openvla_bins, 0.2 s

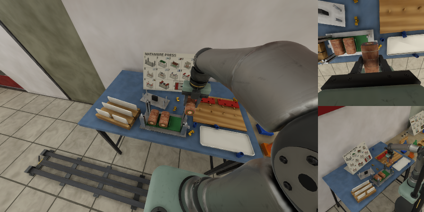R 159 -10 531, 0 65 76, 97 17 -15, 46. Base. Head 12 50. Camera 1449, 0 -65 -76

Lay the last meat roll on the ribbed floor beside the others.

103 135 150 128 128 128 102 128 128 128 128 128
